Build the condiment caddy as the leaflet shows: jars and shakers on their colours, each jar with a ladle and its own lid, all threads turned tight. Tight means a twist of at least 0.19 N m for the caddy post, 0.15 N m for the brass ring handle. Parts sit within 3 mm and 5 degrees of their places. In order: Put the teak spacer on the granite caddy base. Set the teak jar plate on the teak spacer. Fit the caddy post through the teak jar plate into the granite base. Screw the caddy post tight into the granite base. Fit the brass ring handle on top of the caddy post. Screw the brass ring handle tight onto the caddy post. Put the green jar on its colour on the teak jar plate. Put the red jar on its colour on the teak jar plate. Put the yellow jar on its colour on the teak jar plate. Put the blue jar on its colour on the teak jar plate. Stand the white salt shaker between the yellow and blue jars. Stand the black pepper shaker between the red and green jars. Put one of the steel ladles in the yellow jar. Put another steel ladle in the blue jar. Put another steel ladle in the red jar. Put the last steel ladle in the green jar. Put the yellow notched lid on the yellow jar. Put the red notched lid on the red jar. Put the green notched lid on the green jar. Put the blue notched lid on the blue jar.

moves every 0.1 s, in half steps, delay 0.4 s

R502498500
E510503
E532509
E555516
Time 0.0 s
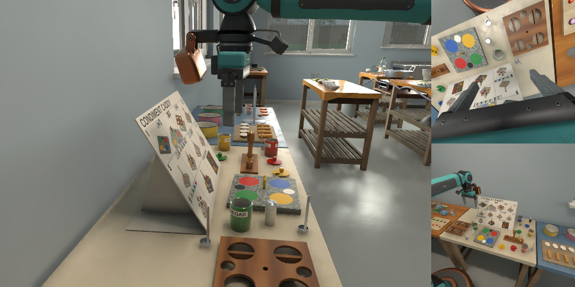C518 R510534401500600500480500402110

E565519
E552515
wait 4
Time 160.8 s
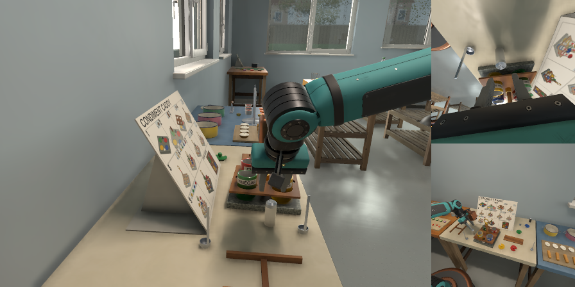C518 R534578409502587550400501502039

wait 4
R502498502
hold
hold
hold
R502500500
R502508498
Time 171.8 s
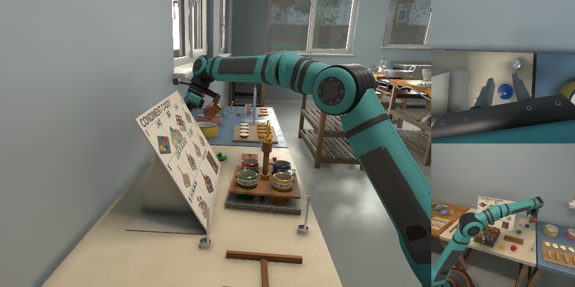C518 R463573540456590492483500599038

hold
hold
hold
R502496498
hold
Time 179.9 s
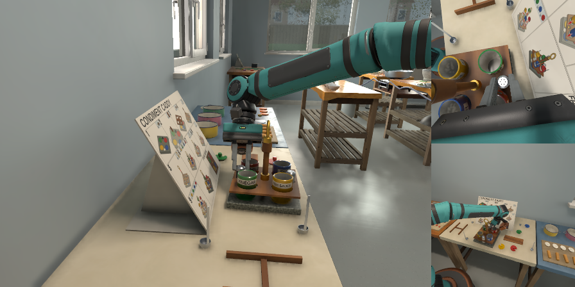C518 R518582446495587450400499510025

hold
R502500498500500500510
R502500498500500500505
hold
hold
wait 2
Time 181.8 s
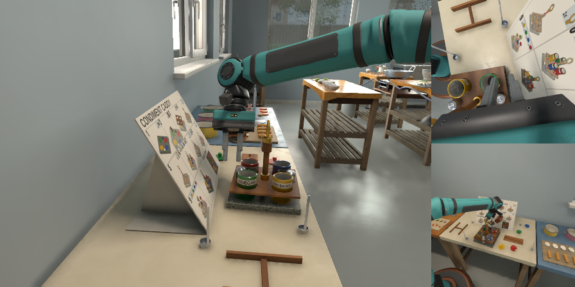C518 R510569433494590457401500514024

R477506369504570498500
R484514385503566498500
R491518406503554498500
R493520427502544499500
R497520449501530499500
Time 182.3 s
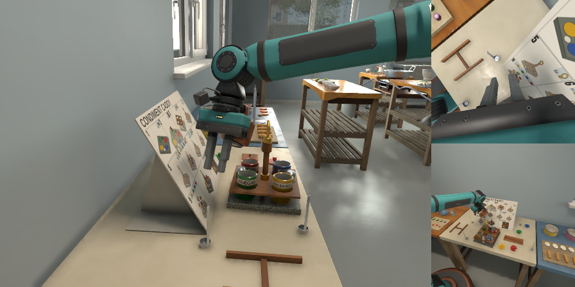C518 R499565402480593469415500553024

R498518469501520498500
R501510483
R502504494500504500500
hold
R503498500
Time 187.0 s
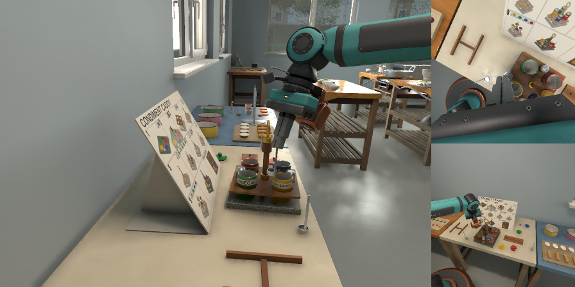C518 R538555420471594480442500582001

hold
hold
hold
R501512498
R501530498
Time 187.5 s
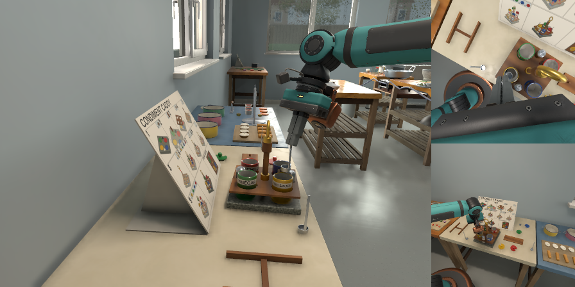C518 R547556427472594480441500581001

R501550498
R501562498
R501566498
R501566498
R503554500
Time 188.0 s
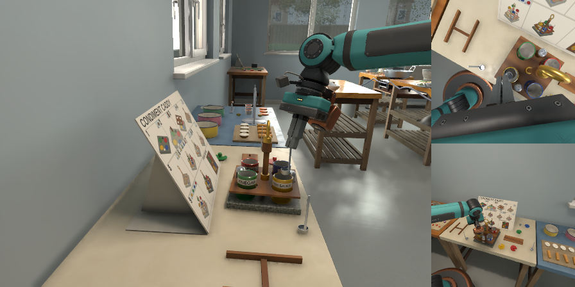C518 R547559427472594480442500581001

R503542500
R503528500
R501518498
hold
hold
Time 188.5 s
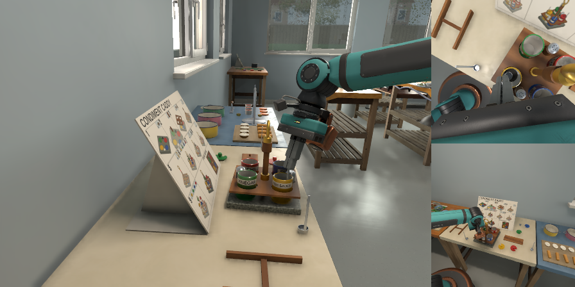C518 R547573427472594480442500581001

hold
R501498498
hold
hold
hold
R503498500500500500511
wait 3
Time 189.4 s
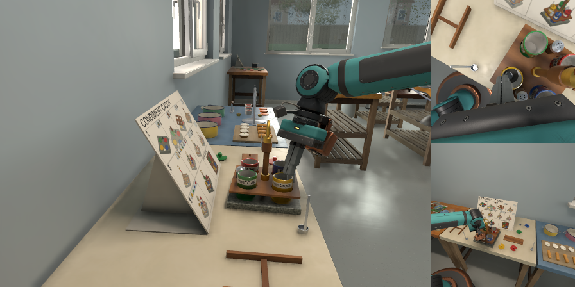C518 R547576427472594480442500581001

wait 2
R501482498
R501466498
R501452498
R501452498503502500500
R503462492506510492500
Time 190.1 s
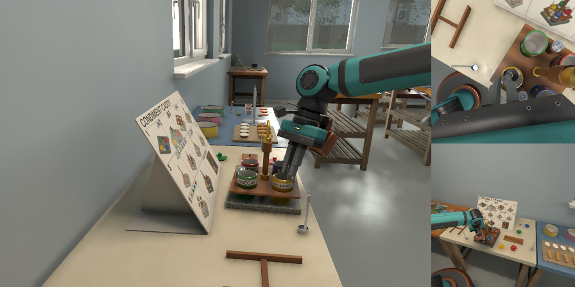C518 R547576427472594480442500581012

R506472482510518485512
R509480462515528474500
R513486444519532467500
R515494423521536457500
R517502412521536452500
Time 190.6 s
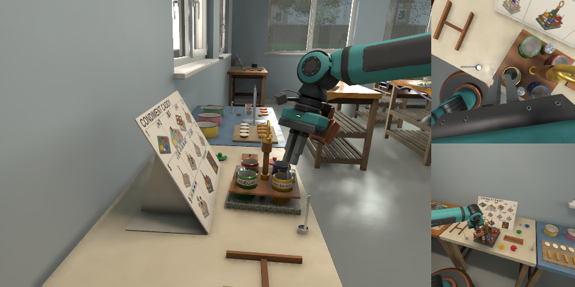C518 R547567426474595483444500583014

R517510411519534449500
R518514415515534450500
R516518427509530453500
R514516442507528458500
R511514459503520468500
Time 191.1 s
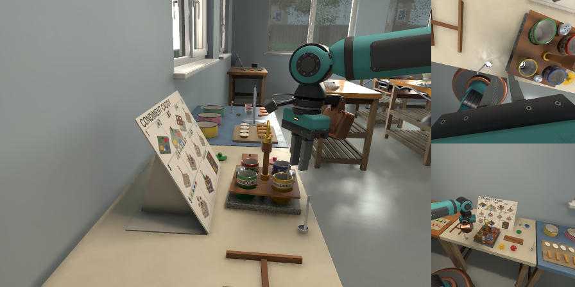C518 R550566413500600500466500594024

R509512473502514478500
R506508485498508488500
hold
hold
hold
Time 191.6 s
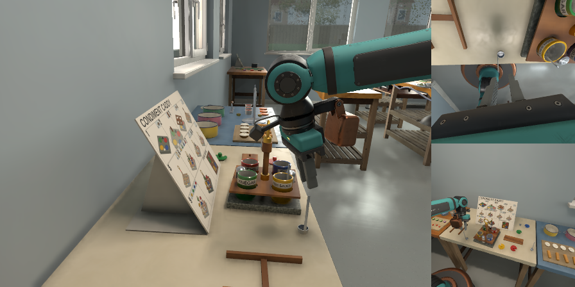C518 R552570399530595505486499599024

hold
R502512498
R500528496
R500546496
R500554498
R502548498
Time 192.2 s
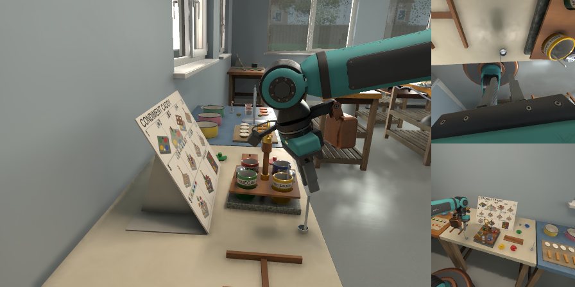C518 R553571398534594504488500599024

R502536500
R502520498
hold
hold
R502498500500498500476
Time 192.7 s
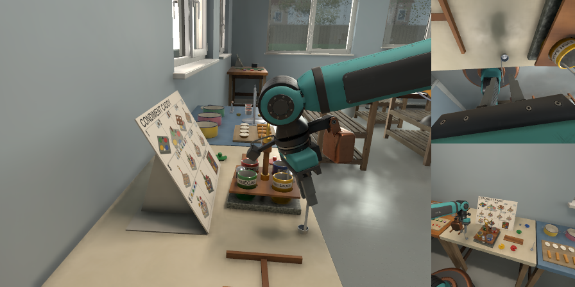C518 R552579398534594504488501599024

hold
hold
hold
hold
hold
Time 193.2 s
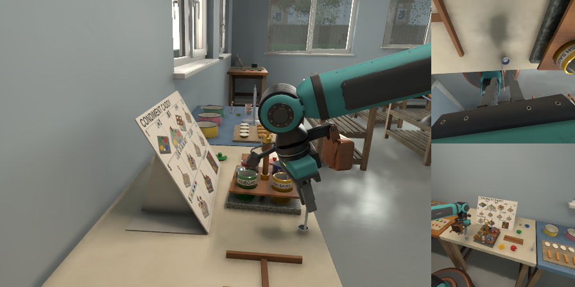C518 R552582398534594504488501599014

R502486502500498500500
R503474506500494500500
R504460517500480500500
R506452527500466500500
R512442540500446500500
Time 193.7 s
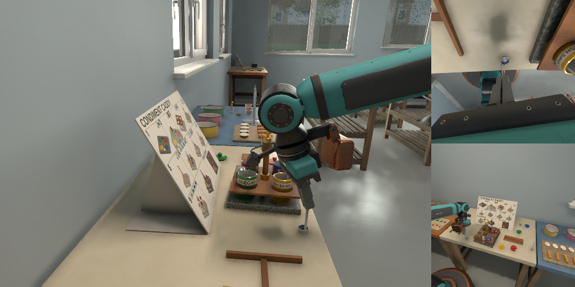C518 R553582398534594504487501599001

R516434549502432500500
R521428555501420503500
R522430555502414501500
R524434558502410501500
R522440560503408500500
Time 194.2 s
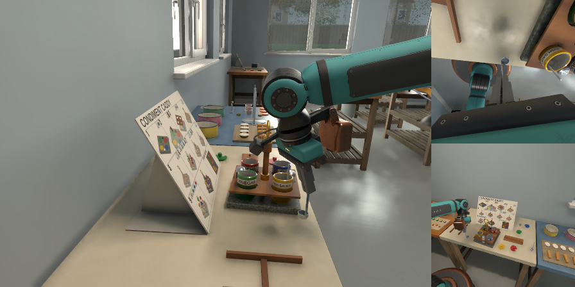C518 R554573403533594511465501594001

R517446565501408501500
R513454570501408502500
R507462579501408502500
R502470587503408501500
R494480598502408501500
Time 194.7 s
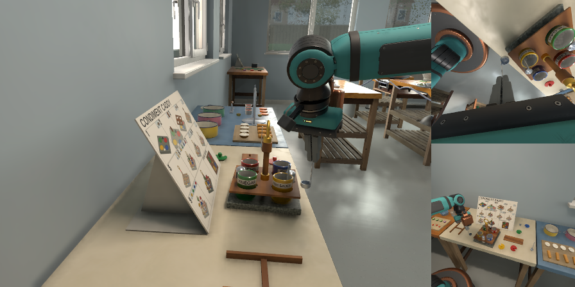C518 R558559415519594528416501554001

R486490608502412502500
R481502611502420502500
R477508608504430501500
R476512593504444501500
R478512578502456501500
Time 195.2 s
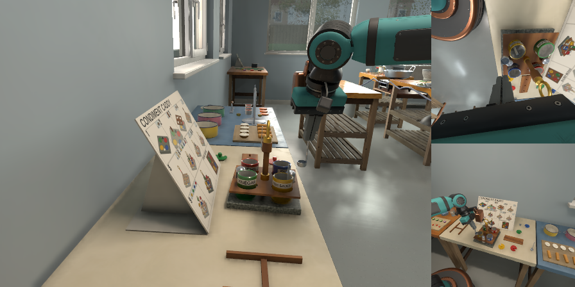C518 R558553433497594533401500489001

R484514557501470503500
R489512538501482503500
R495506518502492501500
hold
R500498503
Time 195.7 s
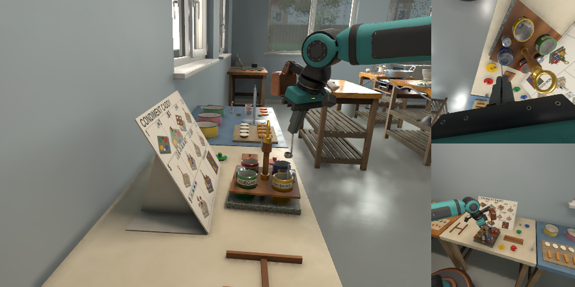C518 R553555453482594529416501446001

hold
hold
R501514498
R501530498500498500500
R500550497
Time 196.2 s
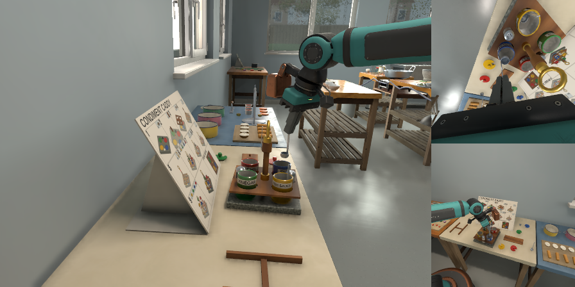C518 R552556457480594528419500441001

R501562498
R501568498
R503566500
R503554500
R501542498
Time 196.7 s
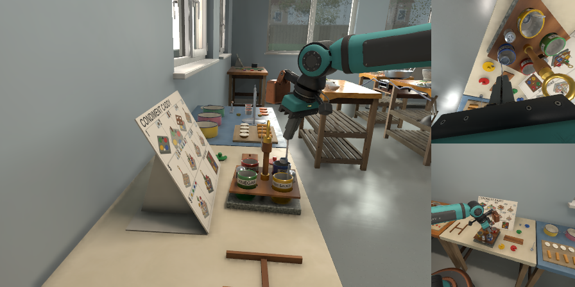C518 R552562457480594528419501441001

R501526498
R502516497
hold
hold
hold
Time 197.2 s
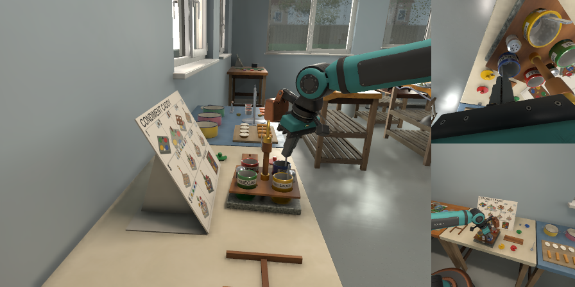C518 R551575457480594528419501441001

R501502498500500500511
hold
hold
hold
R503496500
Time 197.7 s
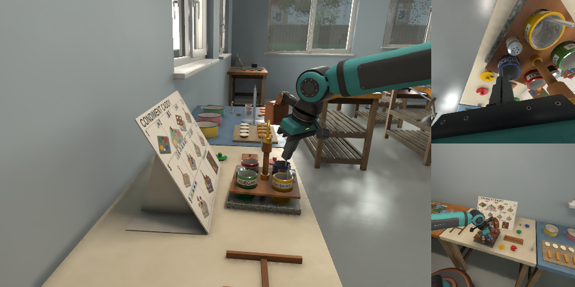C518 R552576457480594528419500441001

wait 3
R500480500
R500464500
R502450501
R502450504500498500500
R497458520502494501500
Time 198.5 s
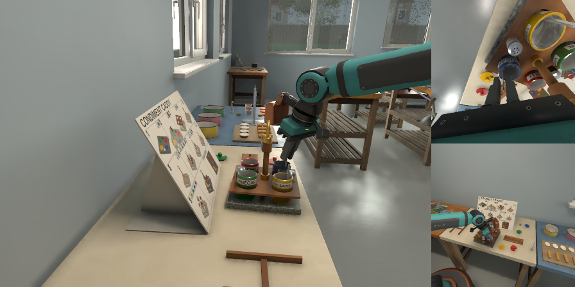C518 R552576457480594528419500441012

R490468540505486504512
R478476566507478508500
R465476587510470510500
R445478608512462513500
R427480617513456515500
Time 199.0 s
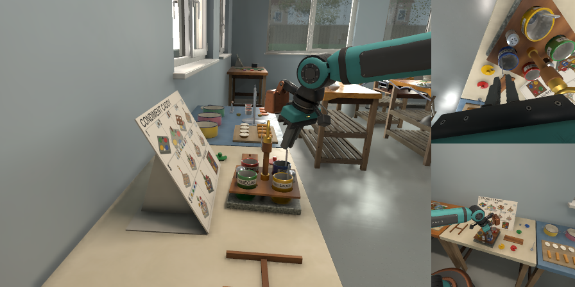C518 R551567459479594528421501439012

R407488617512454516500
R392492608511456517500
R381500598511460515500
R374504589508464514500
R369508581506468511500
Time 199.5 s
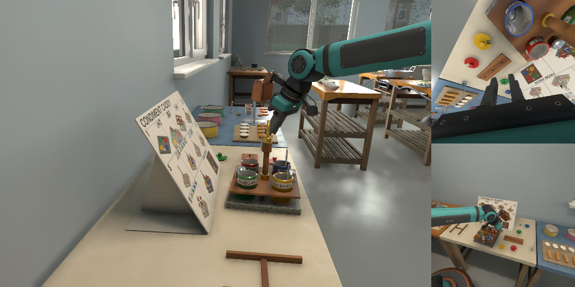C518 R540563479465589527439500421024

R366510576504472509500
R364514573503474507500
R364516570503476507500
R371518568502480506500
R379516563501484504500
